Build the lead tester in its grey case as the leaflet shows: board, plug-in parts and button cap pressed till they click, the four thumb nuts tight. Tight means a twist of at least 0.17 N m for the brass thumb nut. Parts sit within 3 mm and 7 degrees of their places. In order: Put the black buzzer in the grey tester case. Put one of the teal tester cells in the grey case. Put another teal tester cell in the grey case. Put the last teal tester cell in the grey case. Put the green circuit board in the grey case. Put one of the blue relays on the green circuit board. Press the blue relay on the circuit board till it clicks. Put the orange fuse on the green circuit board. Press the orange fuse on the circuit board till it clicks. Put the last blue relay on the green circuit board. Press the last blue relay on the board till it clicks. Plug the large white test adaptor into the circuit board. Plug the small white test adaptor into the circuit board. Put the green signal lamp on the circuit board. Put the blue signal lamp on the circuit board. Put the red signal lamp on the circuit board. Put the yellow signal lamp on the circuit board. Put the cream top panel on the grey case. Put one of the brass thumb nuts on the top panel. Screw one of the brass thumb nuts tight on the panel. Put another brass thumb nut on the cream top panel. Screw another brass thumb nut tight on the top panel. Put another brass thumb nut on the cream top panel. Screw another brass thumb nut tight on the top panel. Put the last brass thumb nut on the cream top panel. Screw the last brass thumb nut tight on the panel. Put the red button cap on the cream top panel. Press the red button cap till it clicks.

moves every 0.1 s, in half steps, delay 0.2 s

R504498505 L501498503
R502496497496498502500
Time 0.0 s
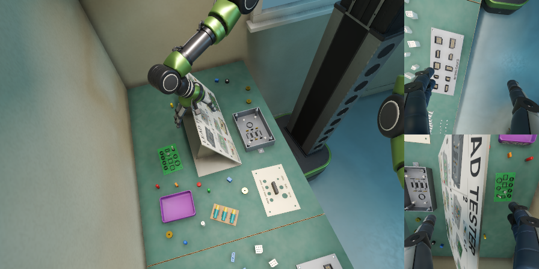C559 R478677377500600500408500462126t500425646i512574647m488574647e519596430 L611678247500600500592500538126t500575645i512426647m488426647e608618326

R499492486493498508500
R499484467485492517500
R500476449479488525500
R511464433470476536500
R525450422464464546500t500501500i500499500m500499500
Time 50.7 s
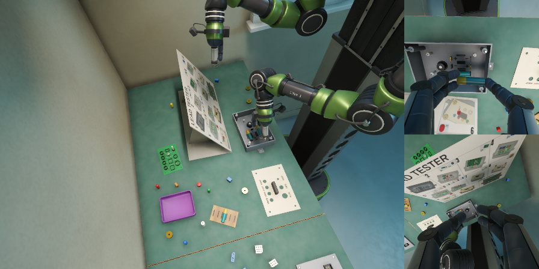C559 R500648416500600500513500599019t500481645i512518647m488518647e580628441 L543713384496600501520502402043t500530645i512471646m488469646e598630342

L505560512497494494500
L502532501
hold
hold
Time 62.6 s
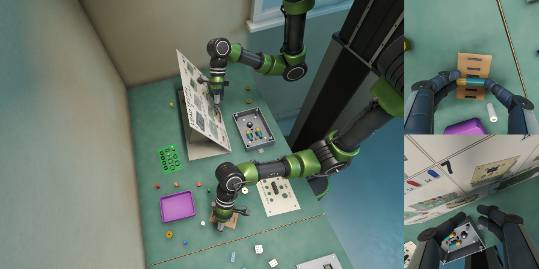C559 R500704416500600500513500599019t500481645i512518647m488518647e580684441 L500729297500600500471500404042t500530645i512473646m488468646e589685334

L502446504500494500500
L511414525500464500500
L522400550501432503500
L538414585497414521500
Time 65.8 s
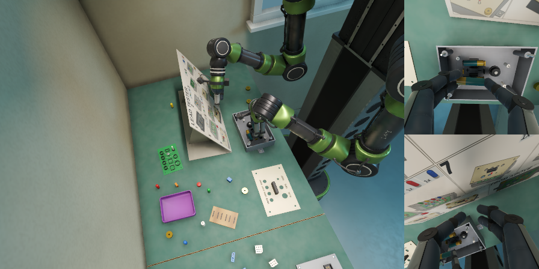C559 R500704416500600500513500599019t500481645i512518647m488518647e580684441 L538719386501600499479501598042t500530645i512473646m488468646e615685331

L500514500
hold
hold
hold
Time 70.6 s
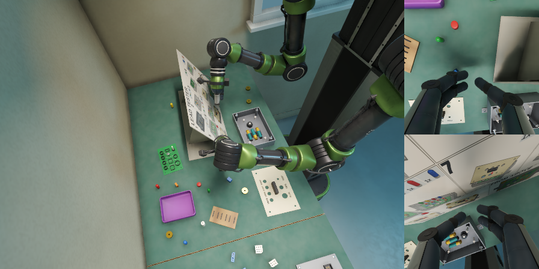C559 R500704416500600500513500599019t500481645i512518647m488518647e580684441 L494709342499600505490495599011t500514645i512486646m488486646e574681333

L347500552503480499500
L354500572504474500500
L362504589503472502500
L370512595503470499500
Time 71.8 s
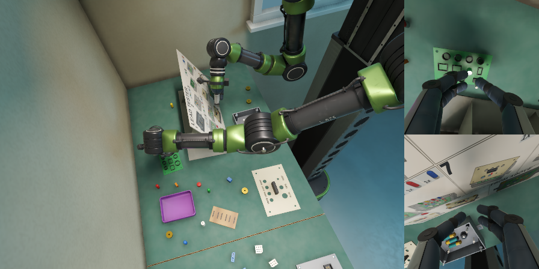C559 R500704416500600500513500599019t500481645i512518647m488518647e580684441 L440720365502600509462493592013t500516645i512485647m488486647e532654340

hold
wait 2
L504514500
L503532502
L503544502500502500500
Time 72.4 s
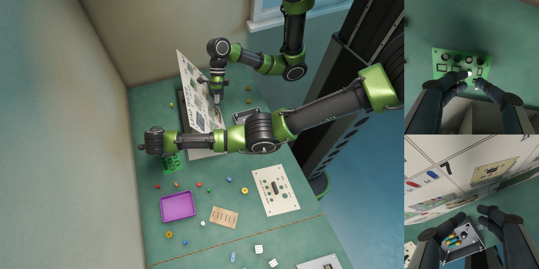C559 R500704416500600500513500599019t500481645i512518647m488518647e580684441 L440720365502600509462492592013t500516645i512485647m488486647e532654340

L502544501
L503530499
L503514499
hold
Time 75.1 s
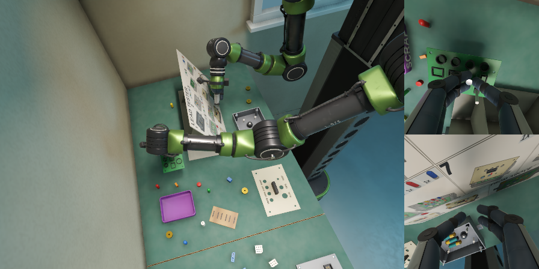C559 R500704416500600500513500599019t500481645i512518647m488518647e580684441 L452707356501600509472492596000t500509645i512492647m488491647e544666335

L644492429500516500500
L653490453501508503500
L660486473503502506500
L663484496504496509500
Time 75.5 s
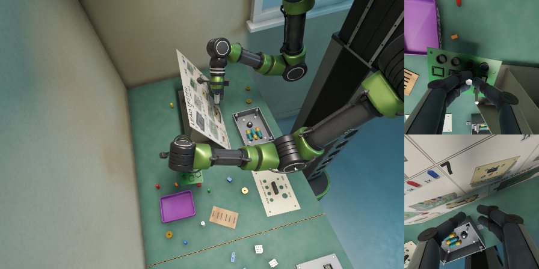C559 R500704416500600500513500599019t500481645i512518647m488518647e580684441 L475704342500600509481491598000t500509645i512492647m488491647e562677331

L660480515506494510500
L657480536
L650482556
L636488580500504493500
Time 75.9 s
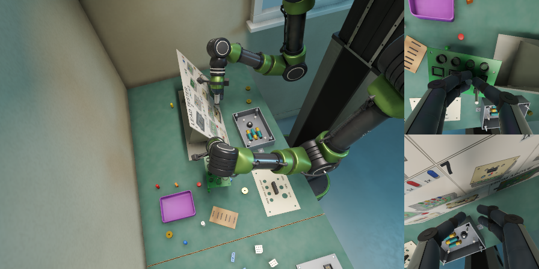C559 R500704416500600500513500599019t500481645i512518647m488518647e580684441 L502701341494599511480488597000t500509645i512492647m488491647e589685334

L620492600496508486500
L596500621496506484500
L575506637495502485500
L552514649497494489500
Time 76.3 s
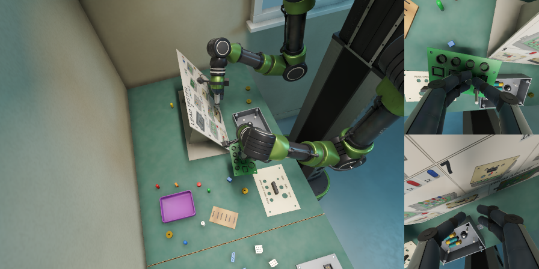C559 R500704416500600500513500599019t500481645i512518647m488518647e580684441 L524699355497599510481490598000t500509645i512492647m488491647e606686337

L536522656501490494500
L524538653502486497500
L519554641503486499500
L513574605503488499500
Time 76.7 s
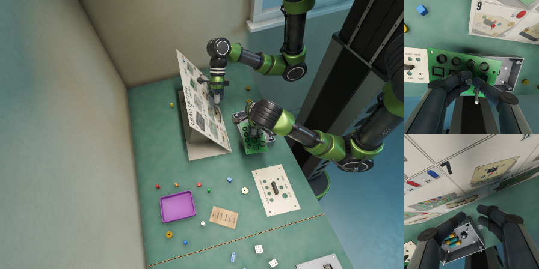C559 R500704416500600500513499599019t500481645i512518647m488518647e580684441 L533702379503600507477494597000t500509645i512492647m488491647e609686335

L509586563503490499500
L505576526
L504556509
L502532501
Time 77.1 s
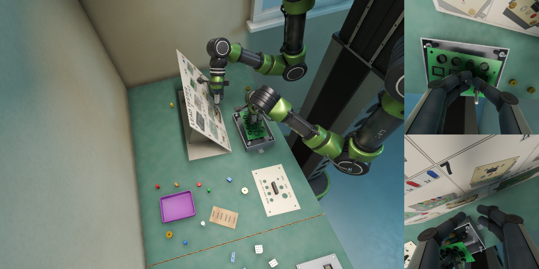C559 R500704416500600500513500599019t500481645i512518647m488518647e580684441 L535714396503600508471494595000t500509645i512492647m488491647e610686333

hold
hold
L502500501
hold
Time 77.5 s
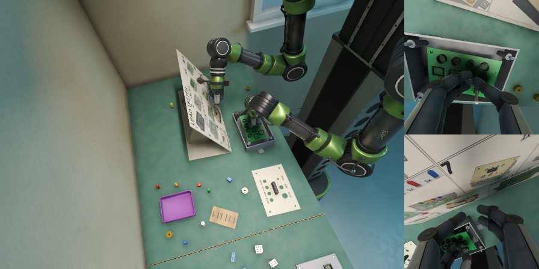C559 R500704416500600500513500599019t500481645i512518647m488518647e580684441 L536719397503600508470493595000t500509645i512492646m488491647e611685332

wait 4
L500504504488496497500
L499506506475492495500
L499504506477492496500
hold
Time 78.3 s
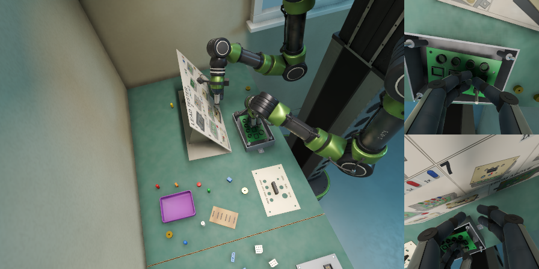C559 R500704416500600500513500599019t500481645i512518647m488518647e580684441 L536720397504600505469496595000t500509645i512492646m488491647e609686333

L500500500
hold
hold
hold
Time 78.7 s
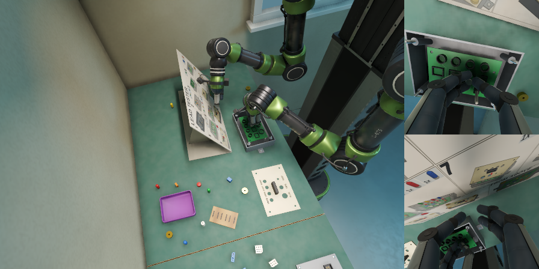C559 R500704416500600500513500599019t500481645i512518647m488518647e580684441 L535720397505600497466505594000t500509645i512492646m488491647e606686334

hold
L502502501497500498500
L503504499495500497500
L503508499
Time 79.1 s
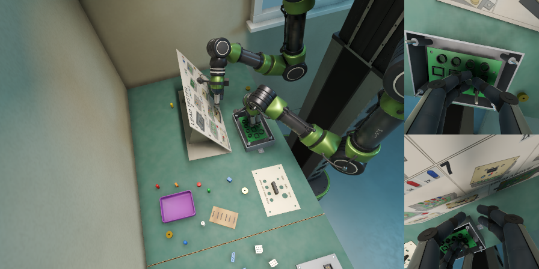C559 R500704416500600500513500599019t500481645i512518647m488518647e580684441 L535721397506600497466505594000t500509645i512492646m488491647e606686335

L503508499
L500510500
L500510500
hold
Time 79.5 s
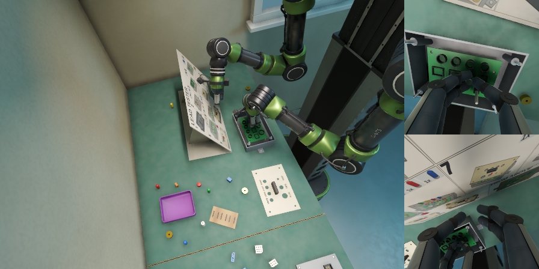C559 R500704416500600500513500599019t500481645i512518647m488518647e580684441 L535722397507600495466507594000t500509645i512492646m488491647e606686335

hold
hold
L503500499t500490496i500509497m500509496
L503502499t500489495i500510496m500510496
L503504499
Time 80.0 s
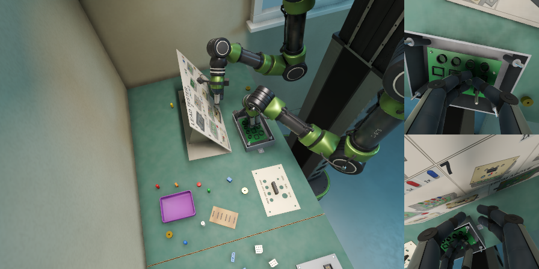C559 R500704416500600500513500599019t500481645i512518647m488518647e580684441 L535723397507600495466507594000t500509645i512492646m488491647e606686335

L503508499
L503510499
L503514499
L503516499
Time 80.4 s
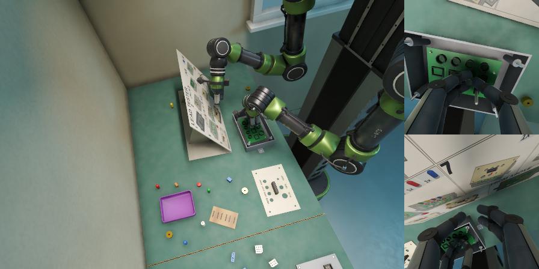C559 R500704416500600500513500599019t500481645i512518647m488518647e580684441 L535723397506600495466507594000t500508644i512492647m488492647e606686335

L503518499
hold
hold
L502514497
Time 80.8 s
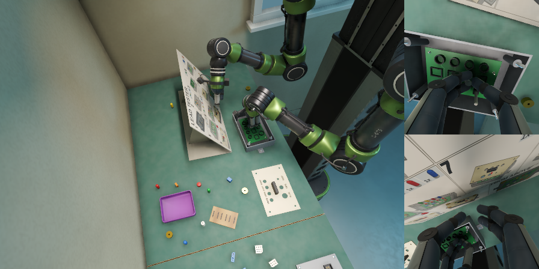C559 R500704416500600500513500599019t500481645i512518647m488518647e580684441 L535724397506600495466507594000t500507643i512493646m488492646e606686335

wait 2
L502506497
L502500497m500509496
L502500497t500495498i500505498m500505497
Lt500503500i500497499m500498499
Lt500508502i500492500m500494500
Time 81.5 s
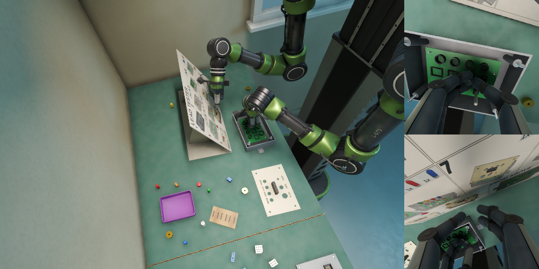C559 R500704416500600500513500599019t500481645i512518647m488518647e580684441 L535724397507600495466507594000t500507644i512493646m488492646e606686335

Lt500509502i500492501m500493501
Lt500507502i500491502m500493501
Lt500507502i500494501m500494501
Li500498500m500498500
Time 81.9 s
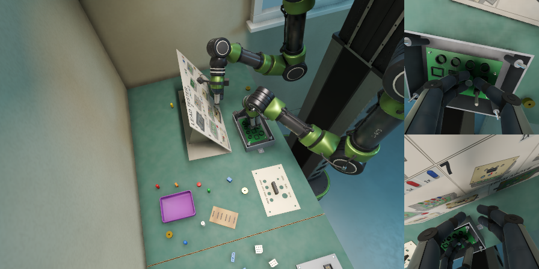C559 R500704416500600500513500599019t500481645i512518647m488518647e580684441 L535724397507600495466507594010t500513644i512486647m488486647e606686335

L501496503t500507502i500501500m500501500
L501476503m500501500
L500452500500506500500t500507502
L493432484503530499500
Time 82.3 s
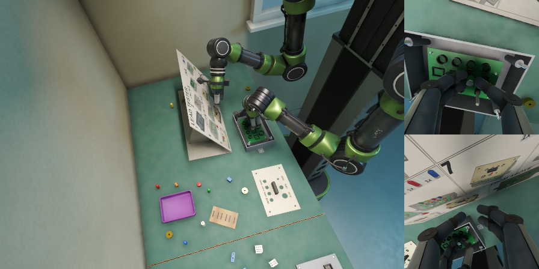C559 R500704416500600500513500599019t500481645i512518647m488518647e580684441 L535723397507600495466507594015t500516646i512484647m488485647e606686335

L485426463504558498500t500501499i500497500m500497500
L476442442508586498500
L471464430510602503500t500499499
L471484423521598524500
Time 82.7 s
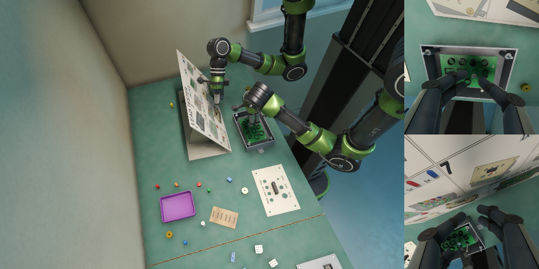C559 R500704416500600500513500599019t500481645i512518647m488518647e580684441 L533712392506600495493505600020t500520646i512483647m488483647e601686338

L474494422530586548500
L480500423529574566500
L483500430518568576500
L484500440497570580500
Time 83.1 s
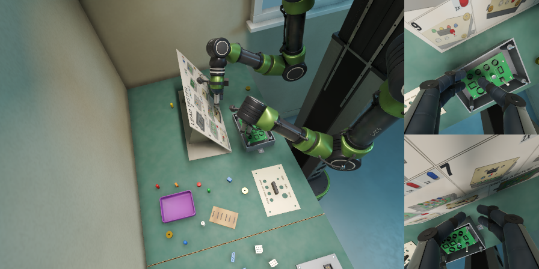C559 R499704416500600500513500599019t500481645i512518647m488518647e580684441 L527710379485598512545496589020t500519645i512482647m488482647e606686336

L484500449478574577500
L487502460459578574500
L488502465447580566500
L490502469438580559500
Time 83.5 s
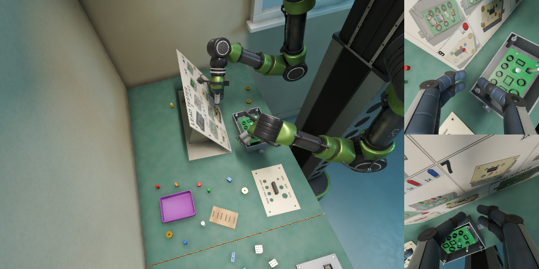C559 R500704416500600500513500599019t500481645i512518647m488518647e580684441 L524710370449584520573530561020t500519645i512482647m488482647e620684334

L491500472433582551500
L492500474426582543500
L493500477422582533500
L490498478419582524500
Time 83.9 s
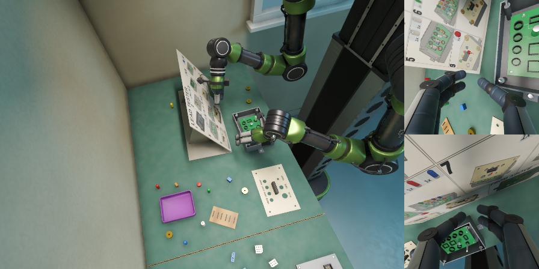C559 R500704416500600500513500599019t500481645i512518647m488518647e580684441 L521710364433572520574567504020t500519645i512482647m488482647e625683331

L490498478417582514500
L487498474416580504500
L488498472415580494500
L484498468417578484500
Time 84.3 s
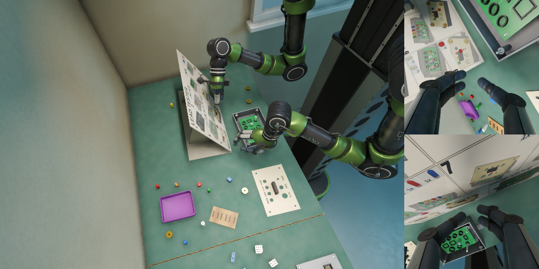C559 R500704416500600500513500599019t500481645i512518647m488518647e580684441 L519710360435573518552561440020t500519645i512482647m488482647e623683329

L481496466418578473500
L475496455426574459500
L472498449436572446500
L467500437456568433500
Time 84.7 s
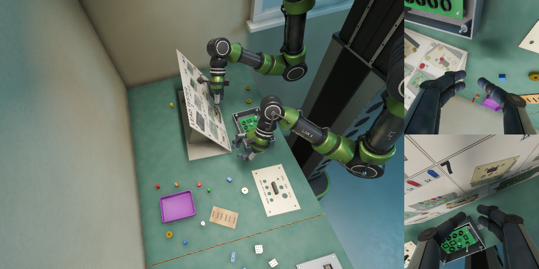C559 R500704416500600500513500599019t500481645i512518647m488518647e580684441 L516710354452587507518518403020t500519645i512482647m488482647e614685332

L464504430472568426500
L463510425485578438500
L467520425492590458500
L476532437498590480500
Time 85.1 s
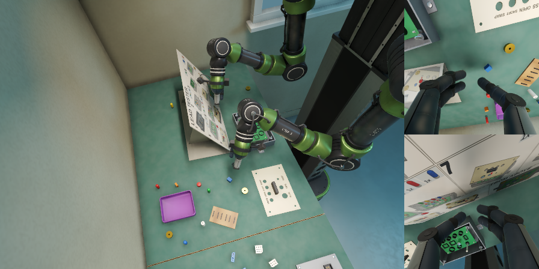C559 R500704416500600500513500599019t500481645i512518647m488518647e580684441 L511711343491600499478498402020t500519645i512482647m488482647e597686339

L485542454499582495500
L493544473499554502500
L499540490501528503500
L501526498501510503500
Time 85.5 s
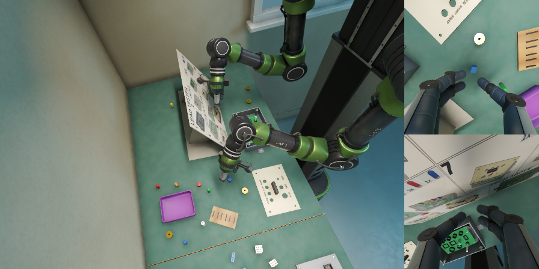C559 R500704416500600500513500599019t500481645i512518647m488518647e580684441 L507717333501600500435501424020t500519645i512482647m488482647e600686338

hold
hold
hold
hold
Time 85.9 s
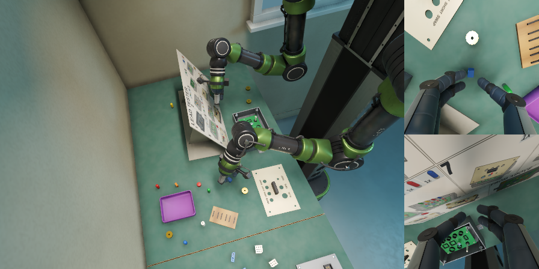C559 R500704416500600500513500599019t500481645i512518647m488518647e580684441 L507721333500600500432500427020t500519645i512482647m488482647e602686337

hold
hold
L502516501
L502532504
L503546502
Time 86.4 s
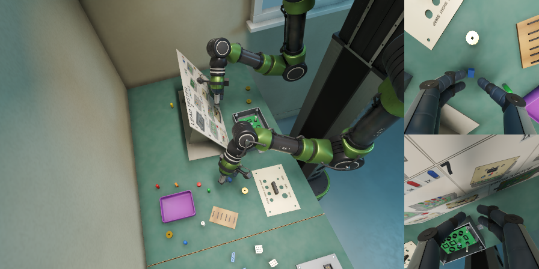C559 R500704416500600500513500599019t500481645i512518647m488518647e580684441 L507721333500600500432500427020t500519645i512482647m488482647e602686337

L503544502
L502532501
hold
hold
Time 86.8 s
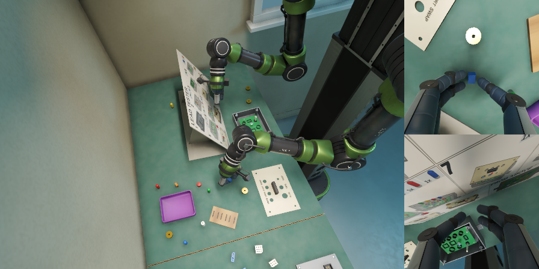C559 R500704416500600500513500599019t500481645i512518647m488518647e580684441 L507729333500600500432500427020t500519645i512482647m488482647e604686337

Lt500496500i500505500m500504500
Lt500495500m500505500
Lt500495500i500506500m500505500
Lt500495500i500506500m500505500
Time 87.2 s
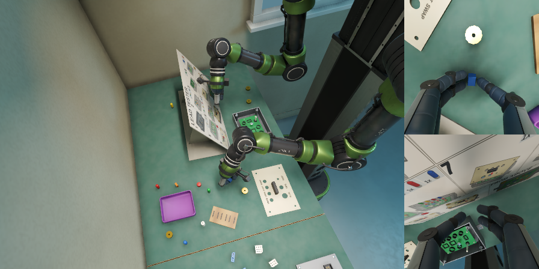C559 R500704416500600500513500599019t500481645i512518647m488518647e580684441 L507729333500600500432500427015t500516645i512485647m488485647e604686337

Lt500499500i500503500m500505500
Lt500498499i500502499m500502499
Lt500494497i500504497m500503498
Li500504498
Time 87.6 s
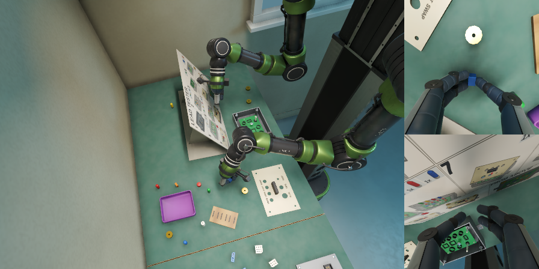C559 R500704416500600500513500599019t500481645i512518647m488518647e580684441 L507729333500600500432500427011t500515646i512487647m488488647e604686337

Li500505499m500504499
Li500505499m500505499
hold
Lm500505498
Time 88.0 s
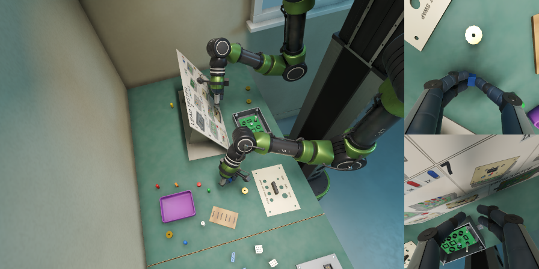C559 R500704416500600500513500599019t500481645i512518647m488518647e580684441 L507729333500600500432500427010t500514645i512487647m488487647e604686337

hold
hold
L503472499
L505440503500502500500
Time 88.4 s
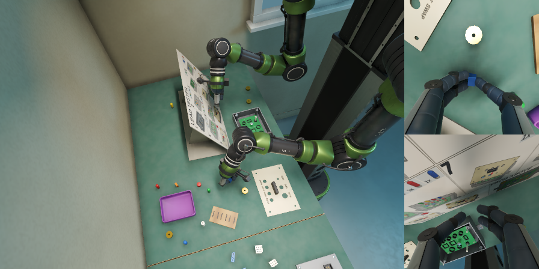C559 R500704416500600500513500599019t500481645i512518647m488518647e580684441 L507729333500600500432500427009t500514645i512487647m488487647e604686337

L518404525500510500500
L538390554499522497500
L562410592500532496500
L583442620501540494500
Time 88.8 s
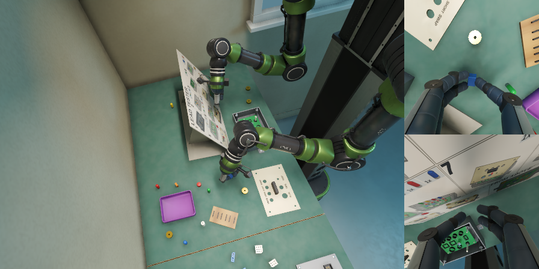C559 R500704416500600500513500599019t500481645i512518647m488518647e580684441 L510716337500600500428500430009t500514645i512487647m488487647e604686337

L596474637502544492500
L600490642502546492500
L600502642504546493500
L596514637504542493500
